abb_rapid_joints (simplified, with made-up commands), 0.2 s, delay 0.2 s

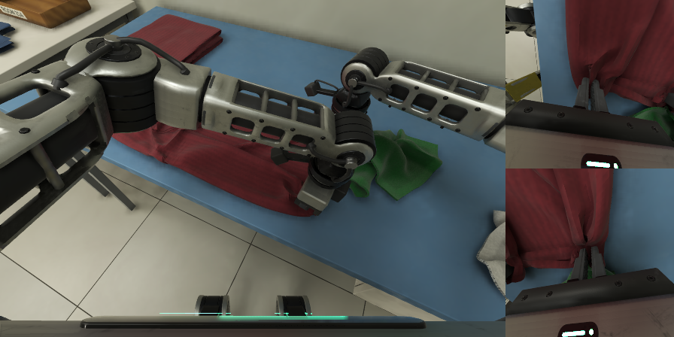R joints 63 40 -76 90 -110 87 -15, 472 -192 819, 1 0 -100, 90 -44 1, 9. L joints 80 -10 -105 85 -101 81 158, 324 -114 819, 4 7 -100, 86 -50 0, 6. Torso joints 401. Base. Head 0 56. Camera 110 0 1262, 56 0 -83, 0 -100 0
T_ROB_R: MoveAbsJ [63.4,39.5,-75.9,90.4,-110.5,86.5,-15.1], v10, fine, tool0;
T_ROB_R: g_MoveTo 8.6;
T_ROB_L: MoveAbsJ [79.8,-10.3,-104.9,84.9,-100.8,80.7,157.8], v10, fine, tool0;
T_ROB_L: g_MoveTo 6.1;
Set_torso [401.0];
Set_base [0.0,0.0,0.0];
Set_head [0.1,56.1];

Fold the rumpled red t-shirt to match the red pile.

T_ROB_R: MoveAbsJ [65.6,40.1,-74.9,92.3,-108.4,89.7,-14.3], v150, fine, tool0;
T_ROB_R: g_MoveTo 6.8;
T_ROB_L: MoveAbsJ [82.3,-9.8,-102.5,86.9,-98.8,83.0,158.4], v150, fine, tool0;
T_ROB_L: g_MoveTo 6.5;
